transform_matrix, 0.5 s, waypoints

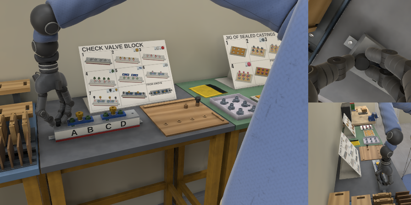R 817 194 76, 0 0 -100, 17 -99 0, 14, tips 0 -18 176, 15 18 177, -15 19 178. Camera -52 579 520, 65 -65 -39, -71 -70 0
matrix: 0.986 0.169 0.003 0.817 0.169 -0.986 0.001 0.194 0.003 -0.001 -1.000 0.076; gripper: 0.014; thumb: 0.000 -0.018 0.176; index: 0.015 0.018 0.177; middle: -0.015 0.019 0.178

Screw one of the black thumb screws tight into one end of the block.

matrix: 0.842 -0.540 0.003 0.817 -0.540 -0.842 0.001 0.193 0.002 -0.002 -1.000 0.076; gripper: 0.000; thumb: 0.000 -0.008 0.172; index: 0.015 0.011 0.175; middle: -0.015 0.010 0.174
